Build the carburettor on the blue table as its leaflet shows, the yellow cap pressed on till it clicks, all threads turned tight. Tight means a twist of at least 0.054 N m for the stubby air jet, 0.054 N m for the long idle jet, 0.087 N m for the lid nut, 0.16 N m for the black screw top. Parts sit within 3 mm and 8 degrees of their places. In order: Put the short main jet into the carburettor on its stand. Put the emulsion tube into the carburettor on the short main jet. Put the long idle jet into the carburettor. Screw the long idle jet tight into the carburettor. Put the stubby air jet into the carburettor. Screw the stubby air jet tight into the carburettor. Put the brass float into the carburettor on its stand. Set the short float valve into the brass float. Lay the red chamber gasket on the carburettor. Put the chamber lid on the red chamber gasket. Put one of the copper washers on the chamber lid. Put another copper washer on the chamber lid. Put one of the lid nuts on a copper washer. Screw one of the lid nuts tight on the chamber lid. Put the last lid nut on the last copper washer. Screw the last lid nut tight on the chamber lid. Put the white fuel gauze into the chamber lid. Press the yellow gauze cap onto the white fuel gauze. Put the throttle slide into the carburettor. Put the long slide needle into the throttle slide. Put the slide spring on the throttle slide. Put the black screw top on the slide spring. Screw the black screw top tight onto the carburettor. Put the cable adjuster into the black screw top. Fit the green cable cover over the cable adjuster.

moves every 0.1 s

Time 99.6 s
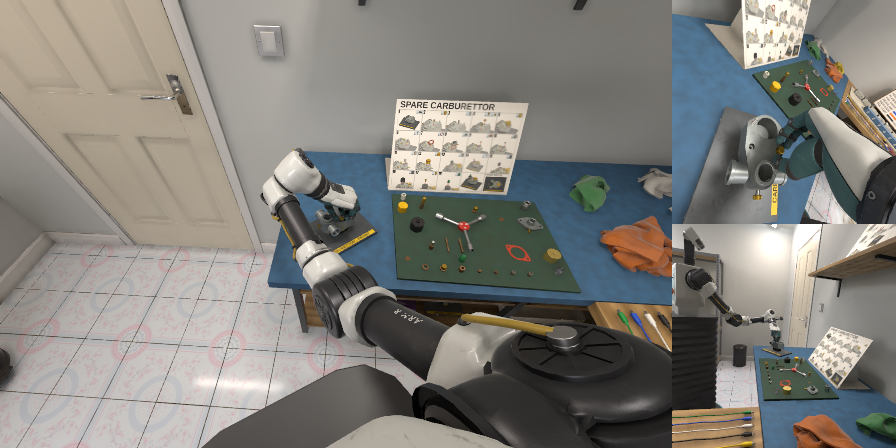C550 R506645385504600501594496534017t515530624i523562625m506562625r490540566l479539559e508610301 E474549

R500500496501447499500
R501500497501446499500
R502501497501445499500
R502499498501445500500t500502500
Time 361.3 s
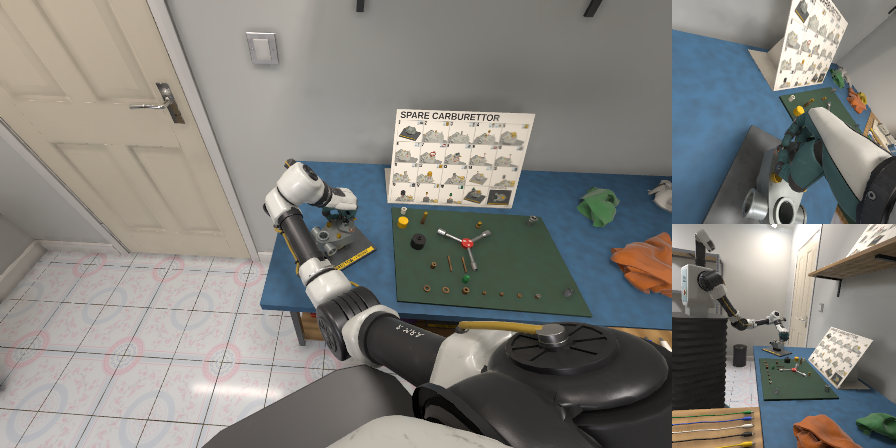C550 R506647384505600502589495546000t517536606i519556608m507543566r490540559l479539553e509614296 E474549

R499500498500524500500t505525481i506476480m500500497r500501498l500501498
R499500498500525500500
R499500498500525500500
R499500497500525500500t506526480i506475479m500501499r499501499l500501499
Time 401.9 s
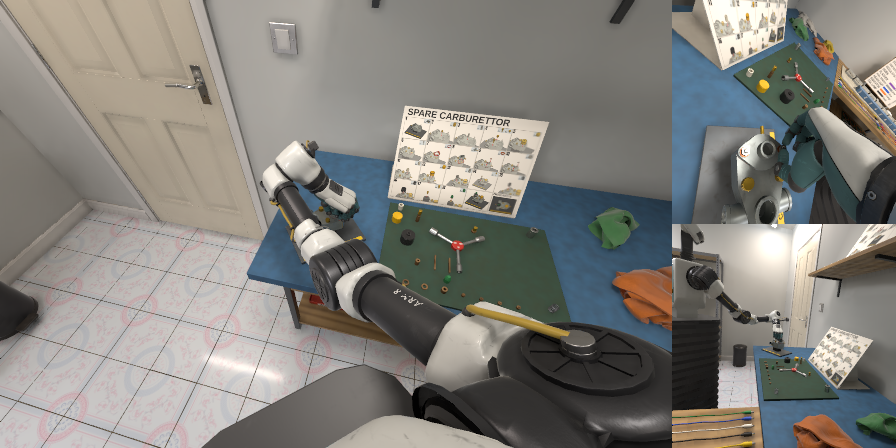C550 R506646384500600500600500496001t517534605i519558608m506543570r490539562l479539556e506600310 E474549

R501499498500449500500t500499500
R501497499500443500500i499502500m500500502r500500502l501500502
R501498500501440500500t500504501i500495500m500500504r500501504l500500503
R501498501501439500500i500495500l500500503
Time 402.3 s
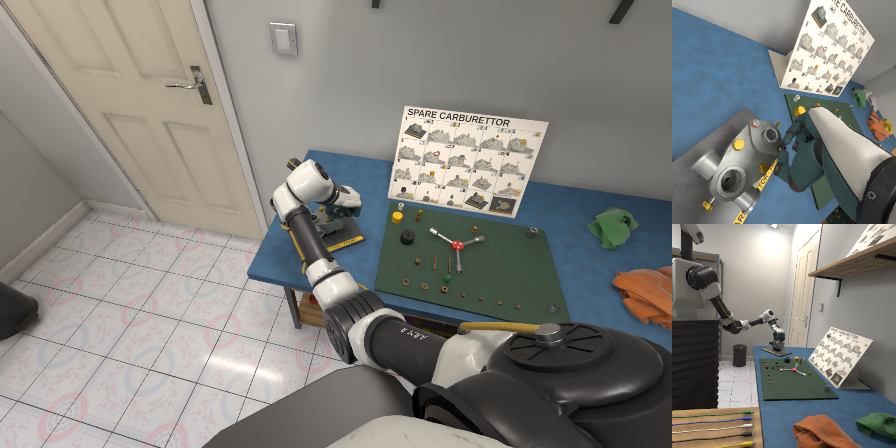C550 R507646385499600499572501569000t517535606i518558608m507543573r491540565l479539558e512616295 E474549

R501499500501449499500t500504501
R500498499501472499500t500499499i500499499
R499500499500502500500t501502498i501497498m500500499r500500499l500500499
R498501498499533501500m500500497r500500497l500500498
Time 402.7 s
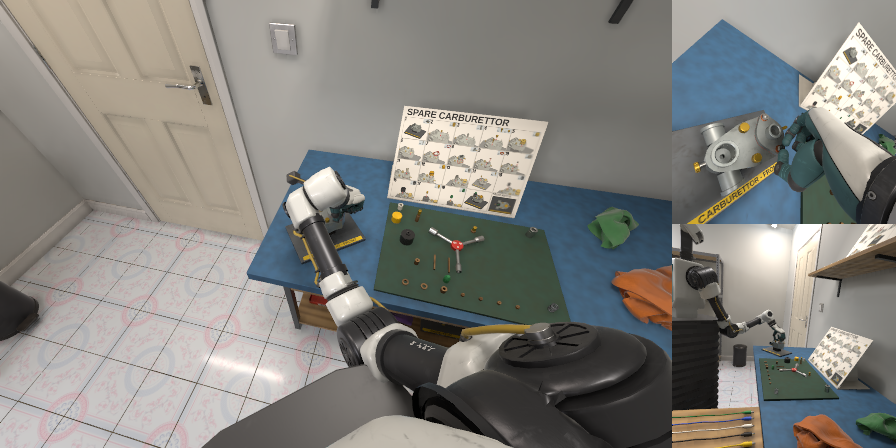C550 R507646385500600500553500585000t517536606i519556607m507543574r491541565l478539559e517621290 E474549

R497500498500553500500t501503499i501496499l501500497
R497499497500560500500t501504498i501496498m500500497r499500497
R497499498500560500500m500500497r499500497l501501498
R497500498499558500500t501505498i501494497m500500497l500500498
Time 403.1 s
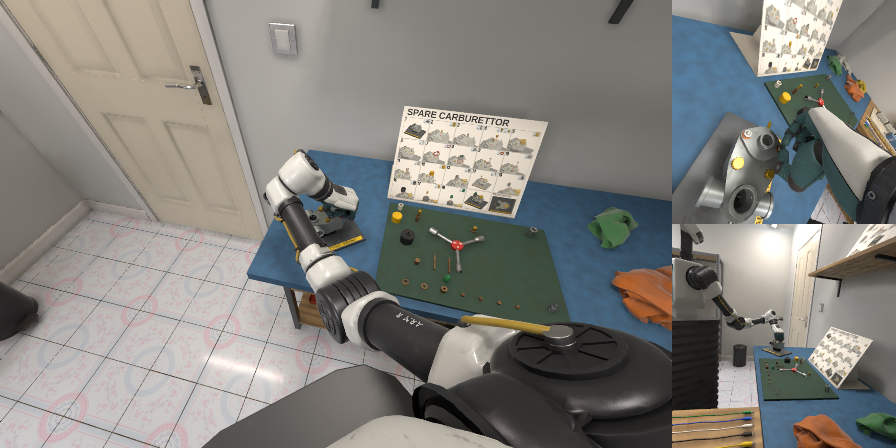C550 R506646384499600500598501520000t517536605i519557608m507543570r490541562l479540556e508610302 E474549

R498499498499553499500t500504499i500495498r500500498
R499498498499535499500t500501500i500498499m500500501r500500501l500499500
R499499498499511500500t500499500i500501500m500500502l500500501
R500499498500483500500t500497500i500503500
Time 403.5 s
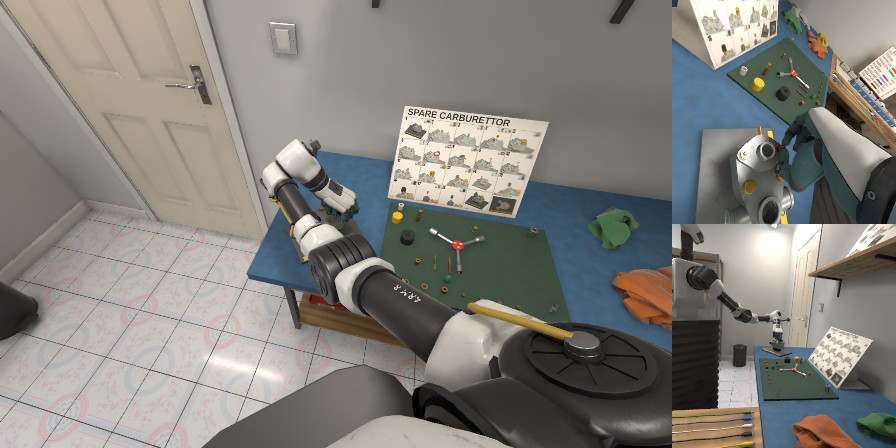C550 R506646384500600500599500484000t517536605i519557608m507543570r490540562l478539556e505598312 E474549

R501499499500462500500t501497500
R501499499500448500500t500499500
R501498500501443500500t501500501i500502500m500500502r500500502l501500501
R501498499501440500500t500504501i500495500m500500504r500500504l501500504
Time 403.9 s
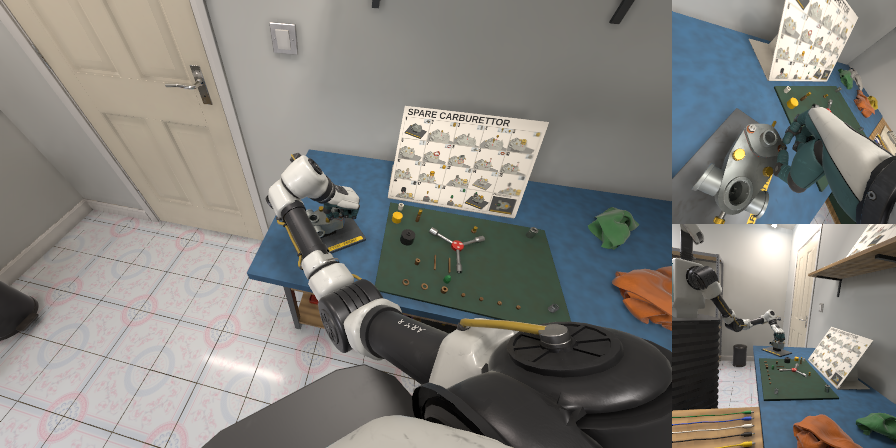C550 R506647384499600500585501553002t517534606i519560608m507543571r490540563l479539557e510613299 E474549

R501498500501438499500t500504501i500495500
R501498501501451499500i500495500l500500502
R500498500501474500500t500499500i500499499
R499499499500506500500t500502498i500497498m500500499r500500499l500500499
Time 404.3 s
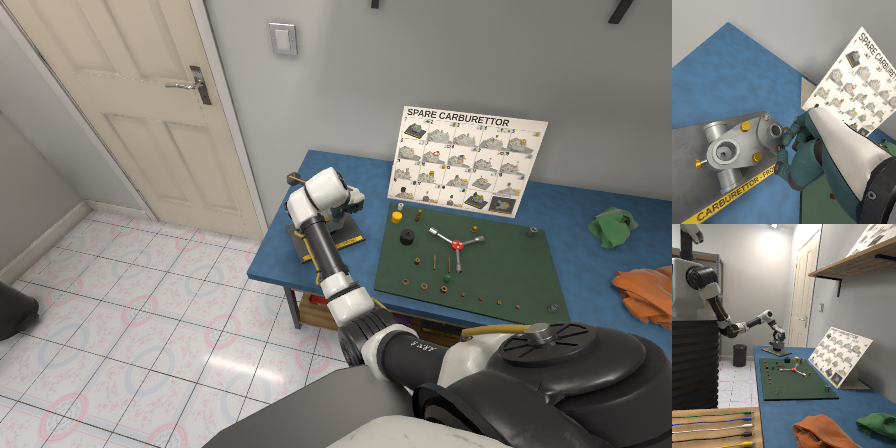C550 R507646385500600500545500589000t517536607i519556608m507543574r490540566l479539560e518622290 E474549

R498500498500536500500m500500497r500500497l500500497
R497500498500554500500t501504498i501497499
R497500497500560500500i501496498m500500497r500500497
R498500497500560500500t501504498i501495498m500500497r500500497l501501498
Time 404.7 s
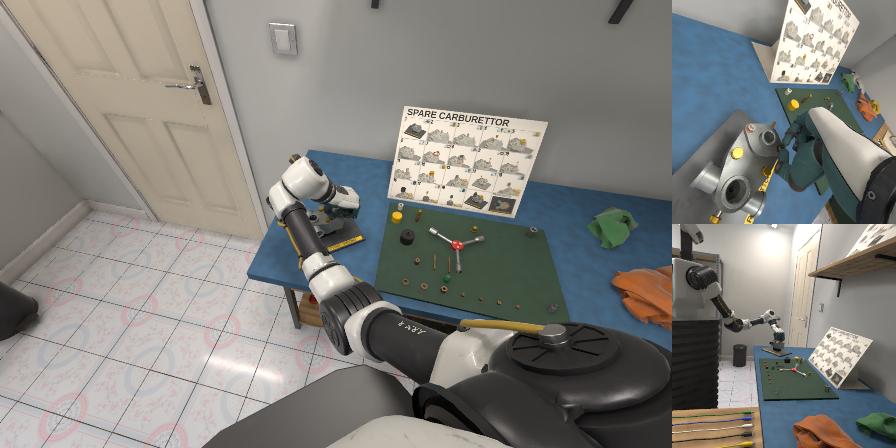C550 R506646385500600500593500537000t517536606i519557608m507543571r490540563l478539557e510614298 E474549

R498499498499557500500t501504498i501494497m500500497l501501498
R498499498499551500500i501495498
R499499498499533500500t500501500i500498500m500500501r500500501l500499501
R499499498500514500500t500499500i500501500m500500502
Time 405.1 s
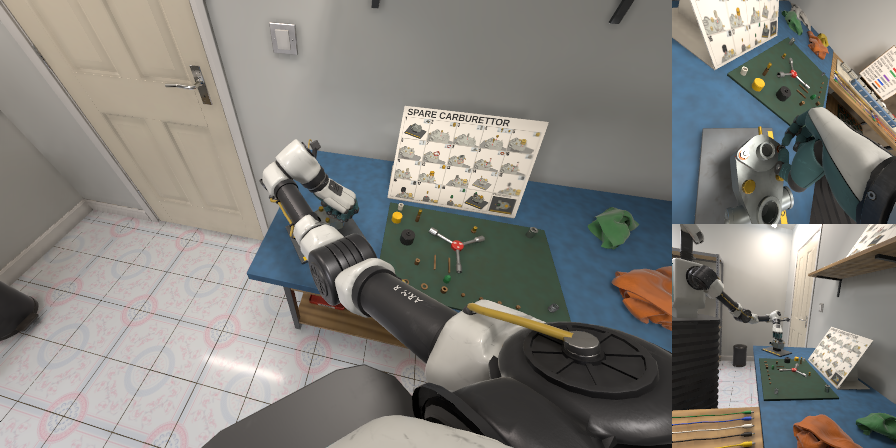C550 R506646384500600500598500481000t517536605i519557608m507543569r490540562l479539556e505598312 E474549

Rt500497500i499503500
Ri500503500
Rt500499500
Ri500502500m500500502r500500502l500500501
Rt500500501m500500503l500500502
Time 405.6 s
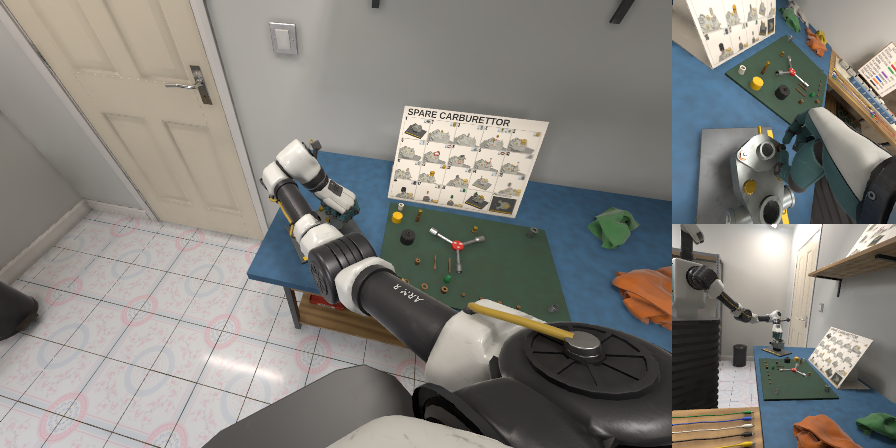C550 R506647384500600500598500480002t517534605i519560608m507543571r490540563l478539557e505598312 E474549

Rr500500502
Rr500500502l501500502
Rt501499500m499500501
hold
R500498499500489500500r500500501
R501498500500470500500
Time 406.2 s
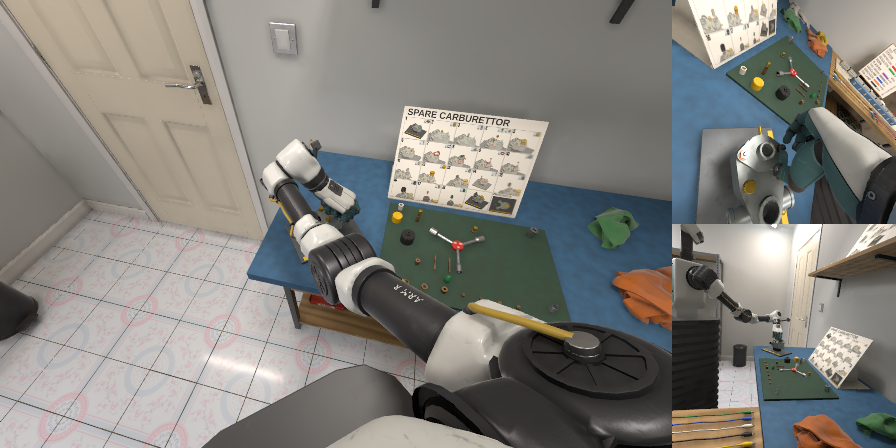C550 R506646384499600500599501484004t518533606i518561608m506543574r490540566l479539559e506599311 E474549

R501498499500454500500
R501498499500445500500
R501498499501442499500t500505500i500495500
R502498500501439499500
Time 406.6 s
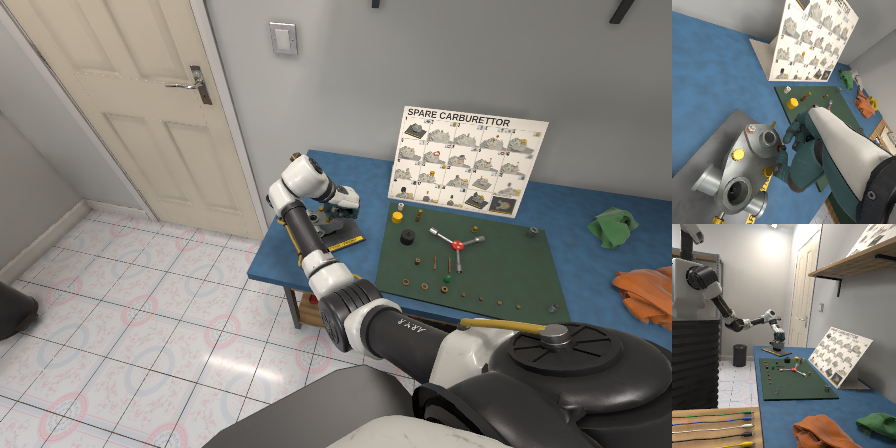C550 R506646384499600499585501553003t518534606i518560608m506543574r490540566l479539559e511615297 E474549

R502498500501442500500i500495500
R501498500501462500500t500497500i501495499
R500499500501489500500i500499500
R498500499500522500500t500501498i501497498m500501500r500500499
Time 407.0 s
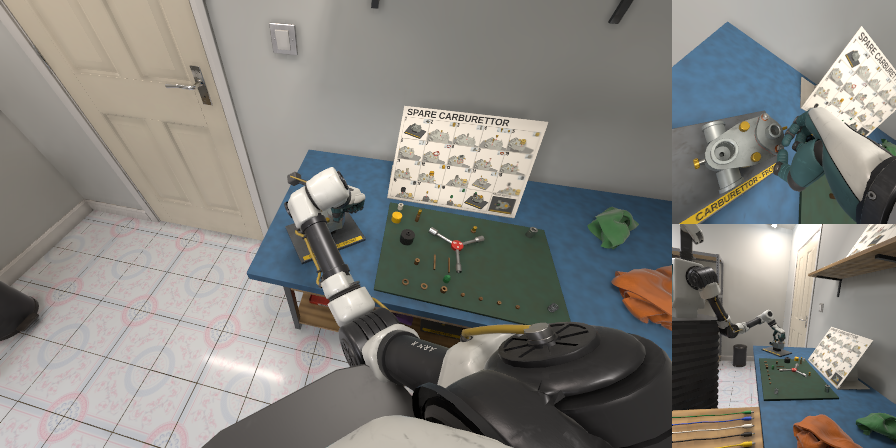C550 R507646385500600500545500589000t518534606i519555608m506543574r490540566l479539559e518622290 E474549

R497500498499547500500i500497498m500500498r500500497l500500498
R497498498500559500500t500504499m501500497l500500497
R497498497500561500500i500496498m500500497r500500497
R498498498500558500500t501504499i501495498m500500497r500500497l500501498
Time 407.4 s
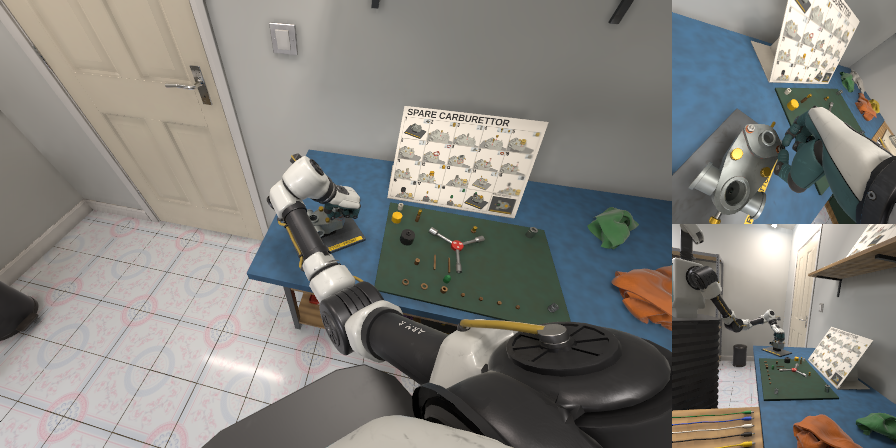C550 R507646384499600500593501537000t517535606i519556608m506543571r490540563l479539557e509612300 E474549

R498498498500556499500i501494497
R499498498500543499500t501502499i501497499m500500499r500500499
R499498498499522499500t500499500i500501500m500500502r500500502l500499501
R500498499499494500500t500497500i500503500m500500502r500500502
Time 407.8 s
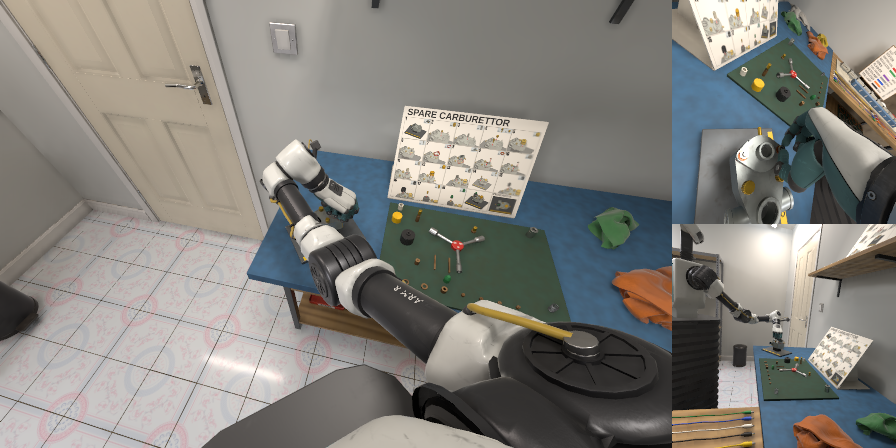C550 R506646384500600500598500481000t517535606i519556608m506543570r490540562l478540556e505598312 E474549

R501498500500469501500i499503500
R501499499500453501500t500499500i499504500
R501498498500445500500m500500502r500500502l501500502
R501498499500442499500t501504501i501495500m500500503r500500503l501500503
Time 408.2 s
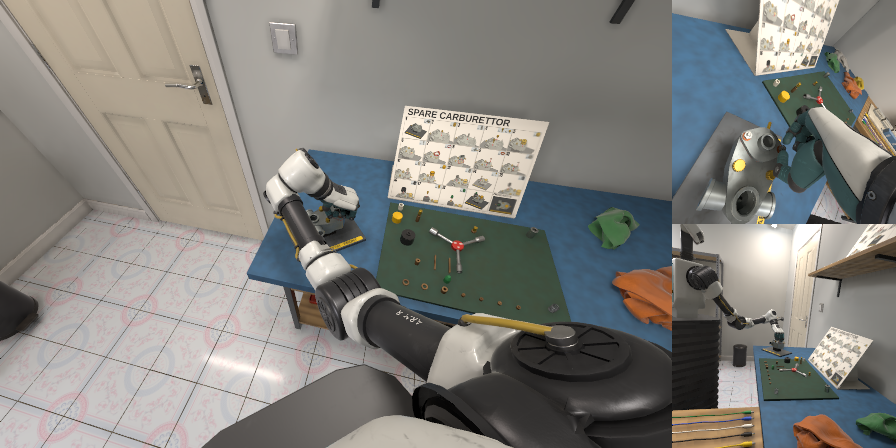C550 R506646384499600499593501536003t517533606i518560608m506543572r490540563l478539557e509611300 E474549

R501499500501439499500i501495500
R501499501501443500500t500504501i500495500
R500498500501464500500t500499499i500499499
R499499500500492500500t500502498i501496498m500500499r500500499l500500499
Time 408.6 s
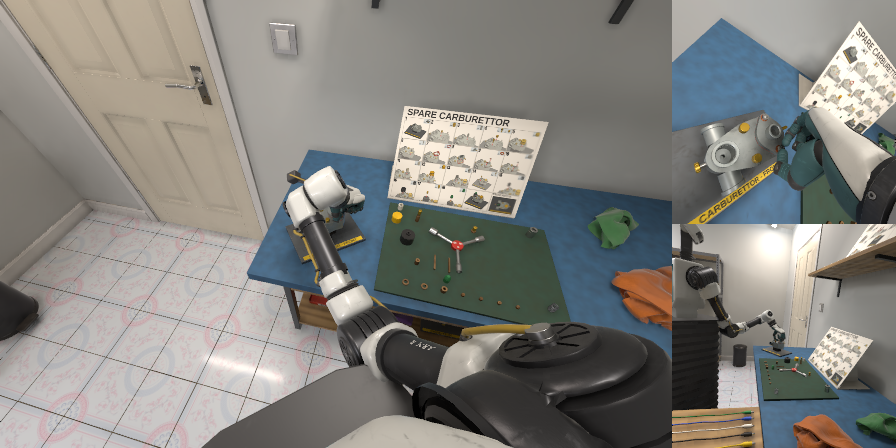C550 R507646385500600500546500589000t518536607i518556608m506543574r490540566l479539560e518621290 E474549

R498500499500525500500m500500497r500500497l500500498
R498500498500548500500t500504498i500496498l500500497
R497499497500559500500t501505498i501495498m500500497r500500497
R497499497500560500500t501506497i501494497m500500497r500500497l501501497
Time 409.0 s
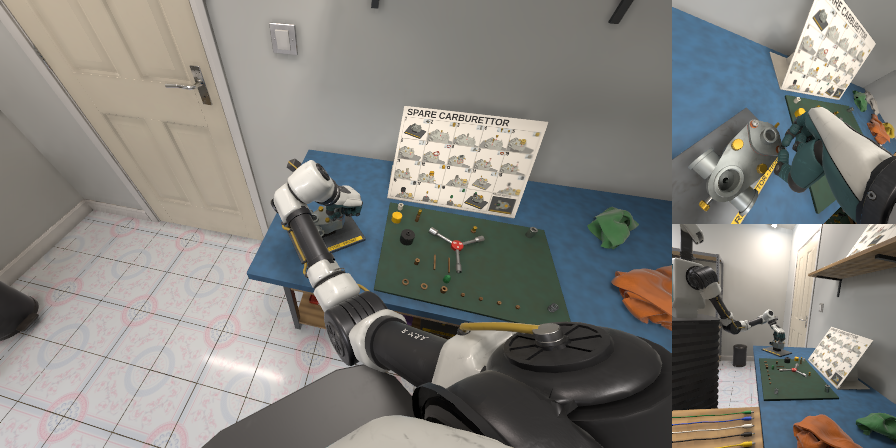C550 R507646385500600500584501554000t517535606i519556608m506543571r490540563l479539557e511615297 E474549

R497499498500559500500m500500497r500500497
R498499498500556500500m500500497
R498499498499541499500t501503499i501497499m500499500r499500500
R499499499499519499500t500499500i500501500m500500502r500500502l500499501
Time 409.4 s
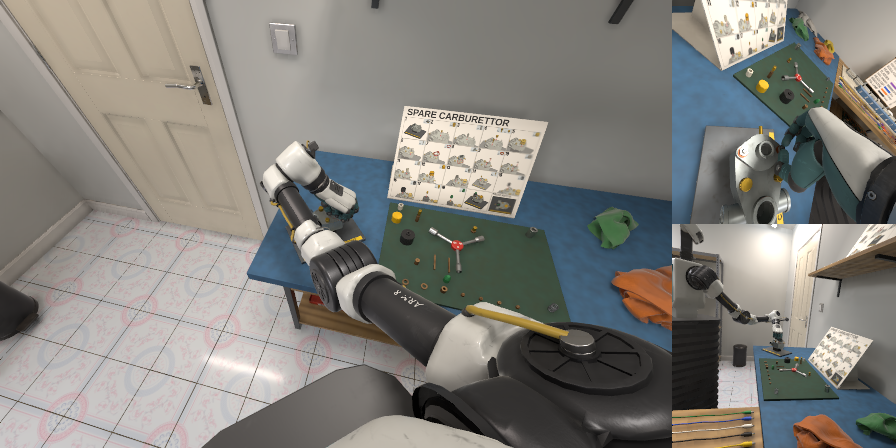C550 R506646384500600500599500484000t517536606i519556608m506543568r490540561l479540555e505599312 E474549

R500499499499491500500t500497500i500503500
R501499499500467501500t500496501
R501498498500452500500t500499500i500502500l500500501
R501497499501445500500i499503500m500500502r500500501l500500501
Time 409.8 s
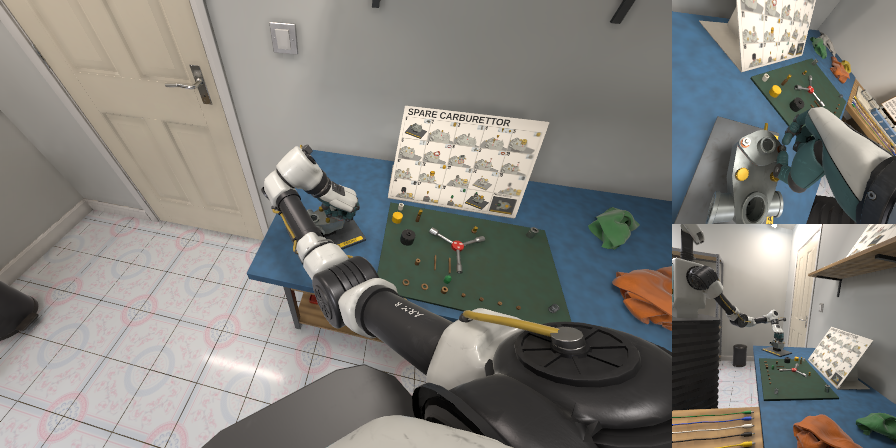C550 R506646384499600500598501519003t517533606i519559608m506543570r491540562l479539556e508608303 E474549

R501498500500441500500t501505500i500495500m500500504r500500504l500500504
R501499501500438500500i500495500l500500503
R501498501501444499500
R500499500501467500500t500500499i500499499
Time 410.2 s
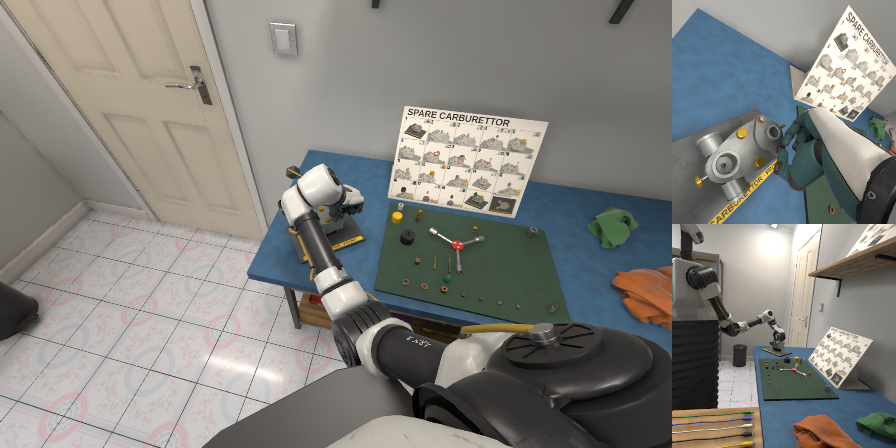C550 R507646385500600499553501585000t518536607i519556609m506543574r491540566l479539559e516620291 E474549

R499499499501496500500t500503497i500497497m500500499r499501498l500500499
R498500498500528500500m500500497r500500497l501500498
R498500498500550500500t501505498i501496498l501500497
R497499498500559500500t501505498i501495498m500500497r500500497
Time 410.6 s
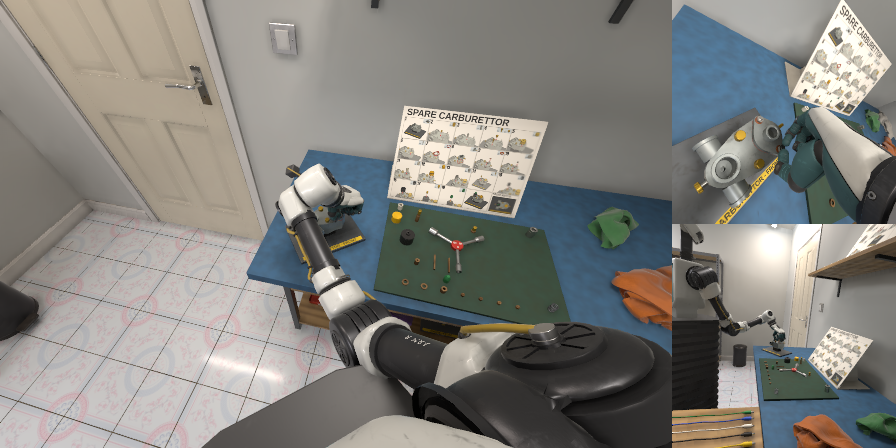C550 R507646385500600500573500569000t517535605i519556607m506543571r490540564l479539558e513618294 E474549

R497499498500560500500t501506498m500500497r500500497l500500497
R498499498500558500500i501494497m500500497r500500497
R498499498499555500500
R499498498499539500500t500502499i500497499m500500501r500501500l501500500
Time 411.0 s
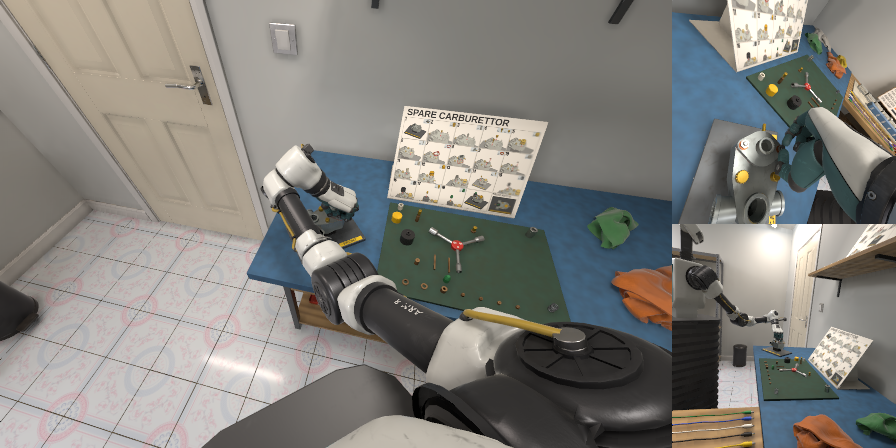C550 R506646384500600501600500496000t517536606i519556608m507543568r491540560l479539555e506602309 E474549

Rt500499500i500501500r500500502l500500502
R500499499500488500500t500497500i500503500
R500499499500464500500l500500501
R501499498500450500500t500498500i499503500m500500501l500500501
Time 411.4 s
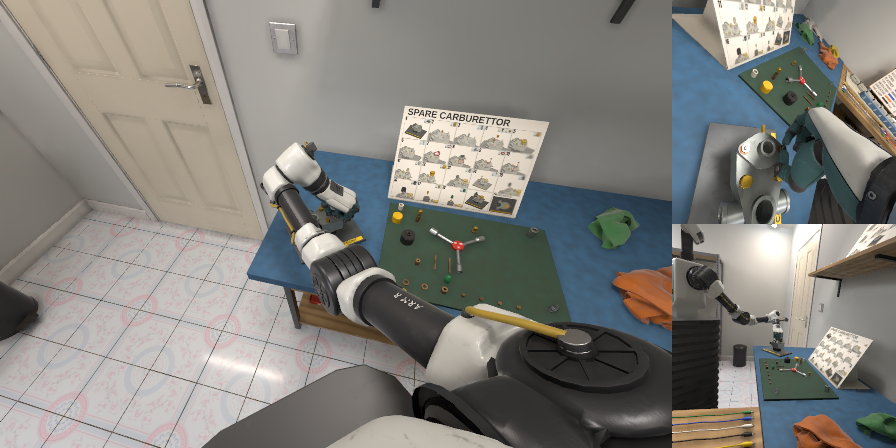C550 R506647384499600500600501503002t517534606i519559608m507543570r491540562l479539556e507604307 E474549

R501498499500444500500m500500503r500500502l500500502
R501498500500441499500t501504501i500495500m500500505r499500504l500500503
R501498501501439499500i501495500
R501498501501447500500
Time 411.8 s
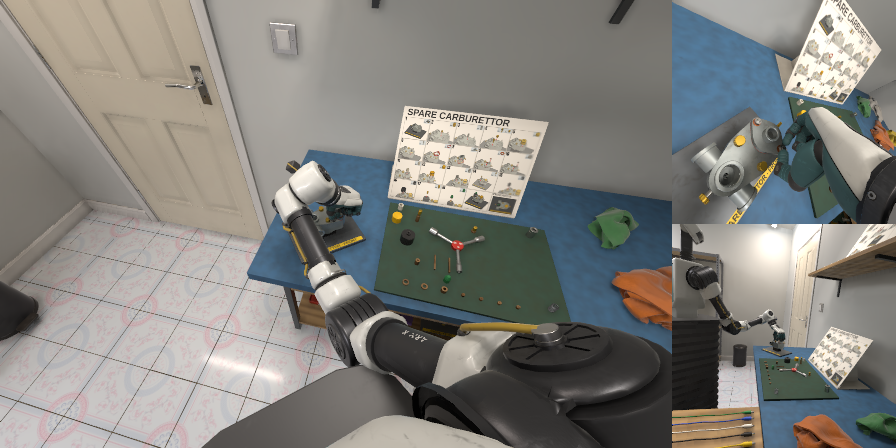C550 R507646385500600499566501575000t517536606i518557608m507543574r490540566l478539559e514619293 E474549

R500498500501469500500t500498500i500499500
R499499499500499500500t500502498i500497498m500500499r500501499
R498500498500530500500m500500497r500500497l501501498
R498500498500552500500t501503498i501496498
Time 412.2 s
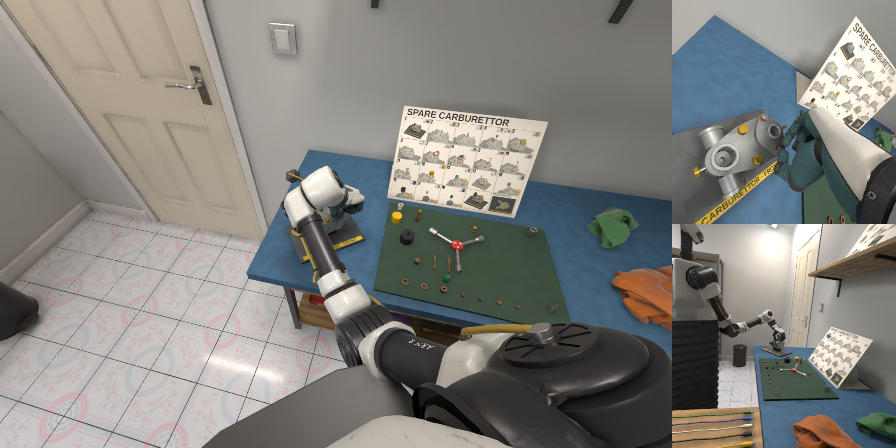C550 R506646385500600499559501581000t517535606i519556607m507543573r490540565l479539559e515620291 E474549

R497499497500560500500t501504498m500500497r500500497l501500497
R497499497500560500500i501495498m500500497r500500497l500500498
R497499498500557500500t501505498i501494497m500500497l500500498
R498499498500553500500t501504498i501494497r500500498l500500498
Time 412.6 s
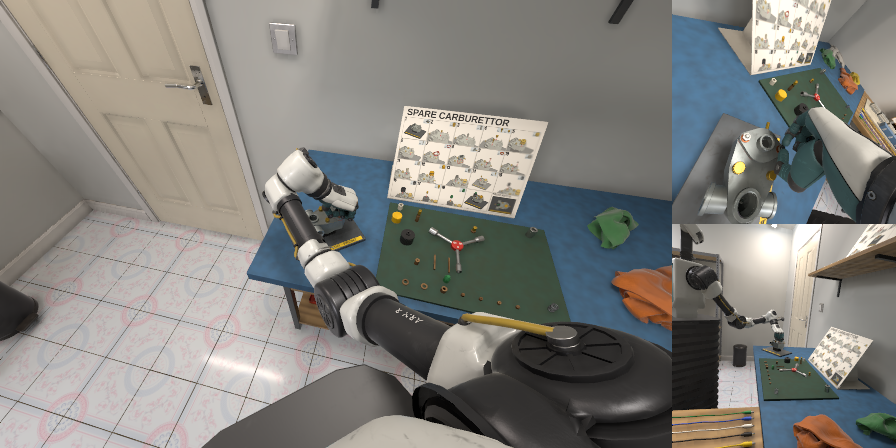C550 R506646384499600500599501512000t517536606i519556608m507543569r490540562l479540556e507606305 E474549

R498499498499537499500t500502499i500498499m500500501r500501500l501500500
R499499499499518500500t500499500i500501500r500500501l500500501
Rt500497500i500503500
Rr500500501l500500501
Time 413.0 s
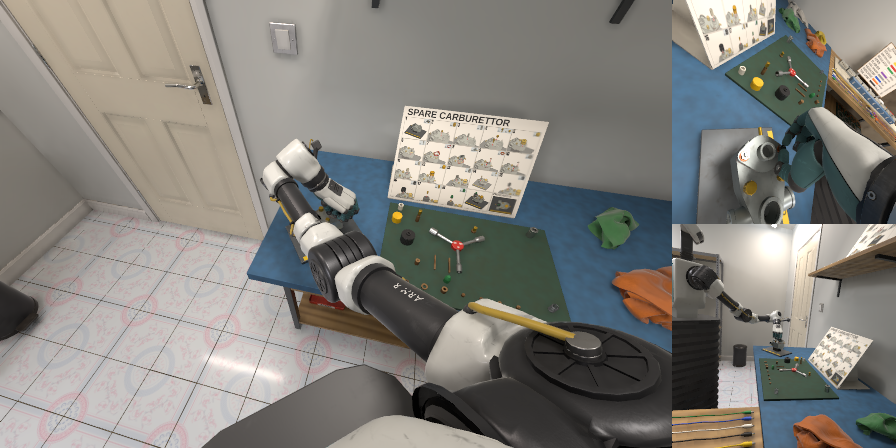C550 R506647384500600500598500479000t517535605i519557608m507543570r490540562l478540556e505597313 E474549

Rt500498500
R500497498i499502500m500500501r500500501l501500501
Rt500500501m500500503r500500502l500500502
Rr500500502
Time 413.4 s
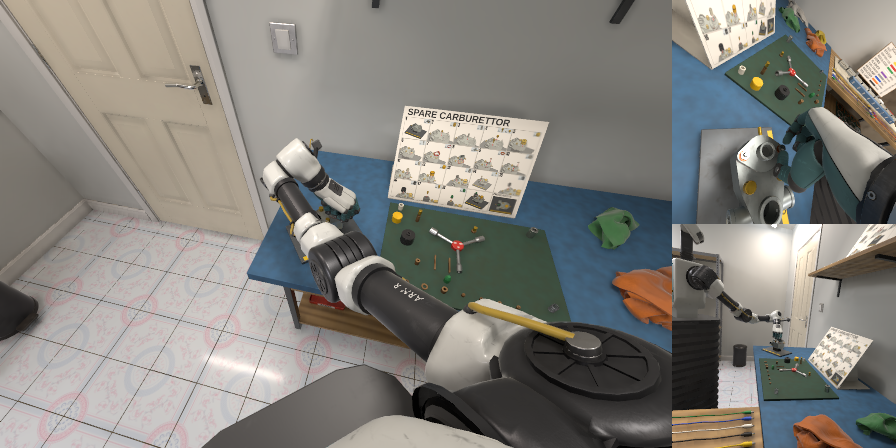C550 R506646384499600500598500479003t517533606i518560608m507543571r490540563l479540557e505597313 E474549

Rr500500502l500500502
Rm499500501r500500502
hold
R500498499500492500500m500500501
R500499499500474500500
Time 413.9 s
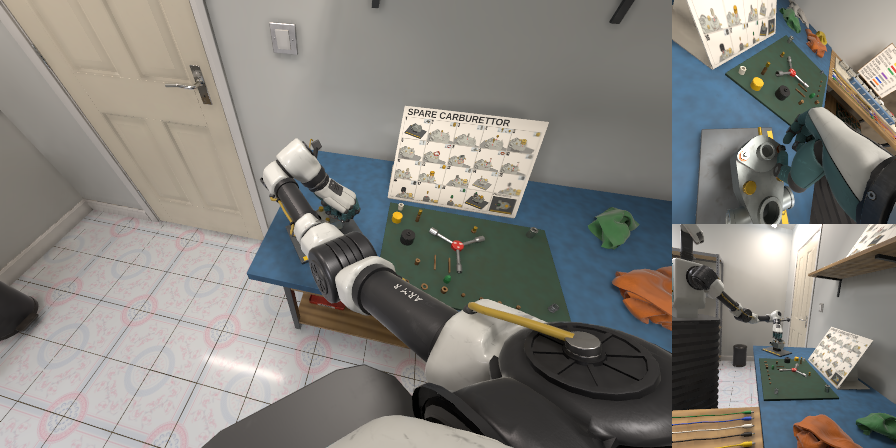C550 R506646384499600500599501483004t517533606i518561608m506543574r490540566l478540559e506598312 E474549

R500499499500457500500
R501499499501446500500
R501498499501442500500t500503500i500496500
R501499499501439499500t501505500i501495500
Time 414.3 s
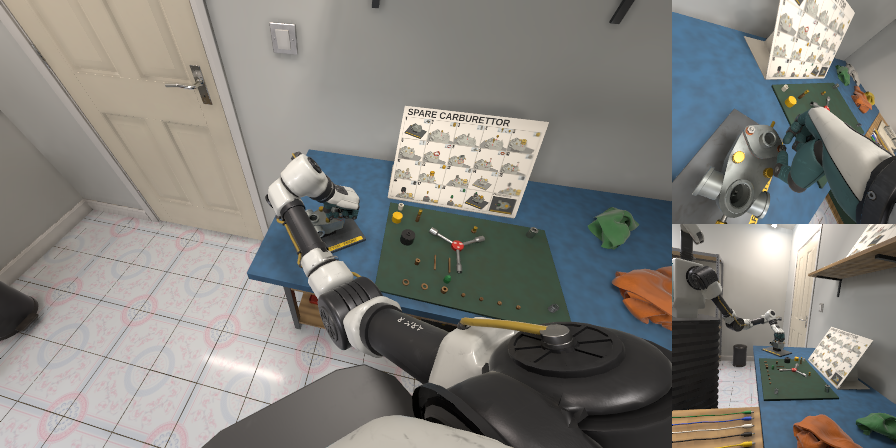C550 R506647384499600499587501550003t517534606i518560608m507543574r490540566l478540559e510614298 E474549

R501498501501440499500i501495500
R501498501501457499500i500499500
R500499500501483500500t500500499i500498499
R499500499500516500500t500502497i501497498m500500498r500500498l501500498
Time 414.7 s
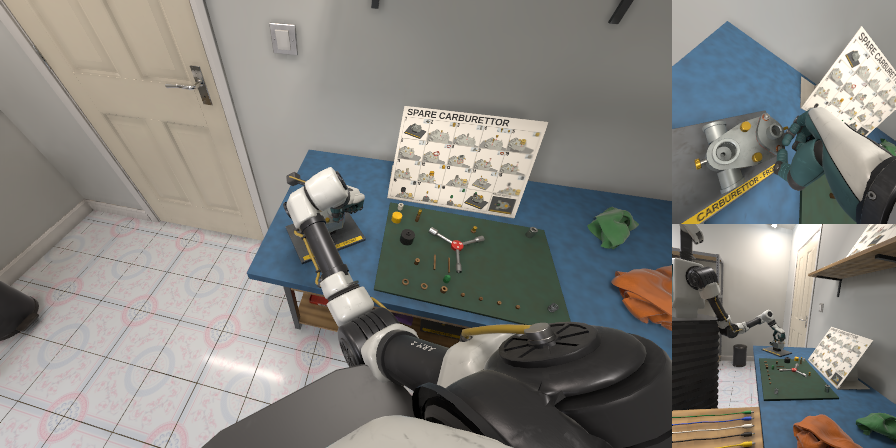C550 R507646385500600500545500589000t518536607i519557608m507543574r490540566l478540559e518622290 E474549

R498501498499543501500i501497498m500500497r500500497
R497500498500557500500t500503498i501496498m500500497l500500497
R497499497500561500500t500504499m500500497r500500497
R497499498500559500500t501505499i500495498m500500497r500500497l500500498
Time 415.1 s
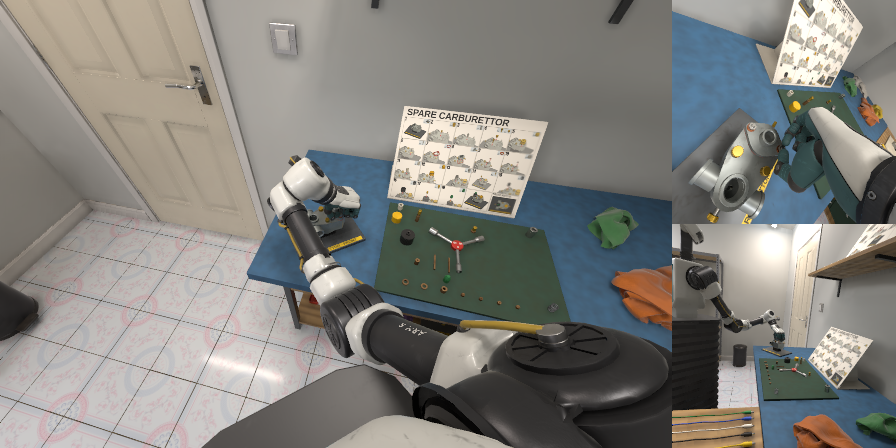C550 R506646385500600500591500541000t517536605i519556607m507543571r490540563l478540556e509612299 E474549

R498499498499556500500m500500497l501501498
R498499498499546499500t501503499i501496498m500500499r500500499l500500499
R499499498499526499500t501500500i501499500m500500501r500500501l500500501
R500499498500502500500t500498500i500502500m500500502r500500502
